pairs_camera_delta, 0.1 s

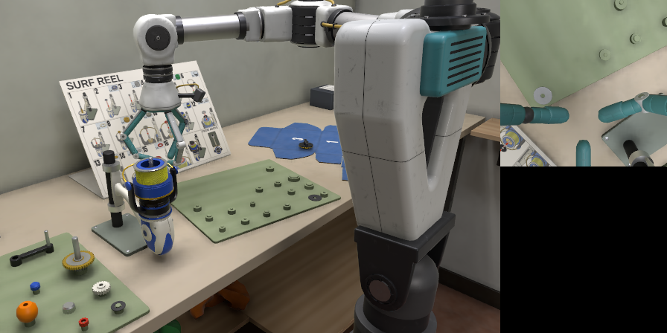R -188 11 983, -1 92 39, -40 36 -85, 34, tips 0 -23 167, 20 12 167, -20 11 167. Camera 486, 1 -92 -39

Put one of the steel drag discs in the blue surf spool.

position x=-7 y=+11 z=+61 rotation rx=-0.1 ry=+1.8 rz=+0.8 grip=-1 thumb thumb_x=+0 thumb_y=+0 thumb_z=+0 index index_x=+0 index_y=-1 index_z=+0 middle middle_x=+0 middle_y=+0 middle_z=+1
